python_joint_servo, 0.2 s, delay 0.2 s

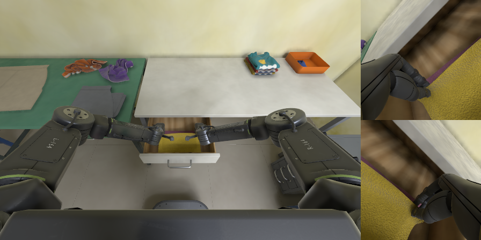R joints 66 24 -121 83 13 -51 110, 527 -98 711, 7 0 -100, 100 0 7, 2, tips 12 29 105, 18 44 106, 2 44 106, -11 38 103, -23 39 92. L joints 68 24 -124 84 13 -51 112, 527 104 712, 7 0 -100, -100 0 -7, 1, tips 12 -29 106, 18 -42 105, 3 -45 107, -11 -39 103, -23 -40 92. Torso joints 749. Base. Head 0 54. Camera 127 0 1409, 58 0 -81, 0 -100 0
right.servo_j([1.160, 0.411, -2.111, 1.450, 0.235, -0.896, 1.927])
right.gripper.move(0.002)
right.move_thumb(0.012, 0.029, 0.105)
right.move_index(0.018, 0.044, 0.106)
right.move_middle(0.002, 0.044, 0.106)
right.move_ring(-0.011, 0.038, 0.103)
right.move_little(-0.023, 0.039, 0.092)
left.servo_j([1.189, 0.412, -2.158, 1.461, 0.234, -0.881, 1.958])
left.gripper.move(0.001)
left.move_thumb(0.012, -0.029, 0.106)
left.move_index(0.018, -0.042, 0.105)
left.move_middle(0.003, -0.045, 0.107)
left.move_ring(-0.011, -0.039, 0.103)
left.move_little(-0.023, -0.040, 0.092)
torso.move(0.749)
base.move(0.000, 0.000, 0.000)
head.move(-0.002, 0.948)

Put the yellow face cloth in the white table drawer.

right.servo_j([1.157, 0.366, -2.122, 1.336, 0.276, -0.820, 1.905])
right.gripper.move(0.000)
right.move_thumb(0.015, 0.051, 0.096)
right.move_index(0.017, 0.033, 0.101)
right.move_middle(0.003, 0.038, 0.103)
right.move_ring(-0.011, 0.038, 0.102)
right.move_little(-0.023, 0.040, 0.092)
left.servo_j([1.174, 0.371, -2.152, 1.345, 0.275, -0.807, 1.923])
left.gripper.move(0.000)
left.move_thumb(0.014, -0.054, 0.097)
left.move_index(0.017, -0.030, 0.100)
left.move_middle(0.004, -0.037, 0.103)
left.move_ring(-0.010, -0.038, 0.102)
torso.move(0.750)
